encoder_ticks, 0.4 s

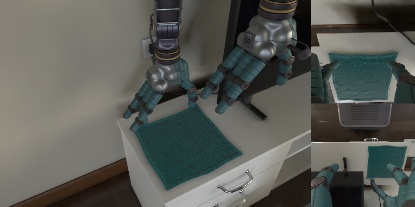R joints -11 57 1 115 -61 24 -19, 549 -17 247, 0 0 -100, 0 100 0, 180, tips 0 -106 232, 37 164 206, 0 102 235, -37 164 206. L joints 9 82 3 66 -41 36 115, 777 165 59, 0 0 -100, -2 -100 0, 181, tips 0 106 232, 37 -160 210, 0 -103 235, -37 -160 210. Torso joints 111. Camera 113 525 749, 69 -32 -65, -45 -89 -4
1919,2697,2065,3356,1359,2322,1835,180,0,-106,232,37,164,206,0,102,235,-37,164,206,2145,2985,2083,2799,1578,2455,3360,181,0,106,232,37,-160,210,0,-103,235,-37,-160,210,111

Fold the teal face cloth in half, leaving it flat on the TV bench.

1851,2774,2039,3314,1347,2291,1913,151,0,-95,232,37,164,206,0,82,234,-37,164,206,2145,2986,2083,2798,1578,2455,3359,154,0,95,232,37,-164,207,0,-84,235,-37,-164,207,111
